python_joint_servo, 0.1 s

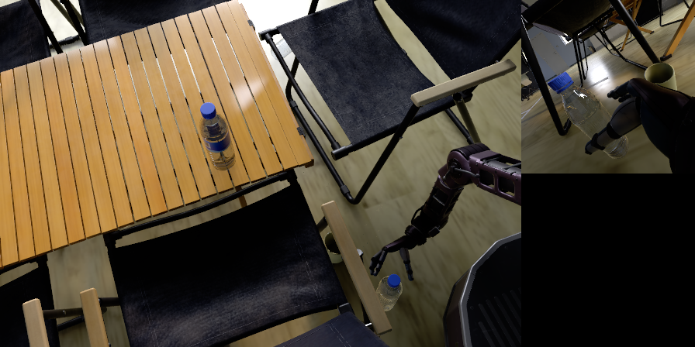R joints 9 56 -90 65 72 63 72, 312 -292 136, 47 82 -34, 87 -50 0, 81, tips 13 -12 103, 17 84 106, 3 91 105, -10 91 102, -24 86 87. Torso joints 128. Camera 673 21 1520, -8 -48 -88, -94 32 -9
arm.servo_j([0.165, 0.976, -1.577, 1.127, 1.250, 1.096, 1.263])
arm.gripper.move(0.081)
arm.move_thumb(0.013, -0.012, 0.103)
arm.move_index(0.017, 0.084, 0.106)
arm.move_middle(0.003, 0.091, 0.105)
arm.move_ring(-0.010, 0.091, 0.102)
arm.move_little(-0.024, 0.086, 0.087)
torso.move(0.128)

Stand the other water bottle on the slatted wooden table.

arm.servo_j([0.207, 0.917, -1.605, 1.127, 1.298, 1.061, 1.206])
arm.gripper.move(0.079)
arm.move_thumb(0.013, -0.007, 0.104)
arm.move_index(0.017, 0.086, 0.105)
arm.move_middle(0.003, 0.088, 0.106)
arm.move_ring(-0.010, 0.086, 0.103)
arm.move_little(-0.024, 0.085, 0.088)
torso.move(0.127)
